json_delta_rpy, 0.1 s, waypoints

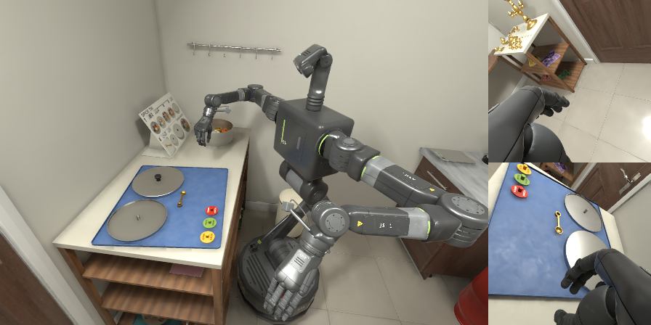R 333 -388 154, 0 -1 -100, 78 63 -1, 28, tips 15 25 124, 24 68 125, 6 69 126, -10 40 65, -22 39 60. L 377 452 168, 0 0 -100, -94 -34 0, 96, tips 15 12 123, 21 -106 124, 4 -106 125, -13 -107 122, -28 -104 102. Base. Camera 620 681 747, -37 -75 -55, -91 41 5

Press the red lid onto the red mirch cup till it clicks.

{"right": {"position": {"x": 49.0, "y": 123.5, "z": -0.2}, "rotation": {"roll": 0.3, "pitch": -0.3, "yaw": -3.6}, "thumb": {"thumb_x": 0.2, "thumb_y": 0.0, "thumb_z": 0.0}, "index": {"index_x": 0.0, "index_y": 0.2, "index_z": 0.0}, "middle": {"middle_x": 0.0, "middle_y": 0.1, "middle_z": 0.0}, "ring": {"ring_x": 0.0, "ring_y": 0.1, "ring_z": -0.5}, "little": {"little_x": 0.3, "little_y": 0.0, "little_z": -0.4}}, "left": {"position": {"x": 0.5, "y": 0.3, "z": -0.3}, "rotation": {"roll": -0.1, "pitch": 0.0, "yaw": 0.0}}, "base": {"forward": -0.3, "left": 0.3, "turn_left": 0.0}}
